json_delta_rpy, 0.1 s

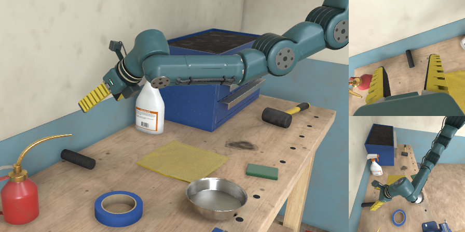R 522 350 1029, 70 -4 -72, -6 -100 0, 92. Base. Camera -126 1119 1386, 45 -82 -36, -86 -50 6

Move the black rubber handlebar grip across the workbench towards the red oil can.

{"arm": {"position": {"x": 0.0, "y": 0.0, "z": -4.5}}}
